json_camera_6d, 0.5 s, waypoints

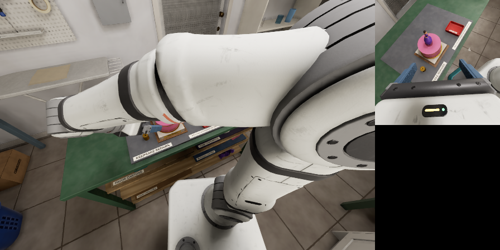R -154 -12 459, 31 1 95, 88 38 -29, 110. Camera 603, 0 -62 -78
{"arm": {"position": [-0.154, -0.012, 0.459], "rotation": [0.364, -0.925, -0.113, 0.877, 0.381, -0.292], "gripper": 0.110}}

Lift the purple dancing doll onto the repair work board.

{"arm": {"position": [-0.144, -0.018, 0.484], "rotation": [0.748, -0.650, 0.131, 0.619, 0.613, -0.491], "gripper": 0.110}}
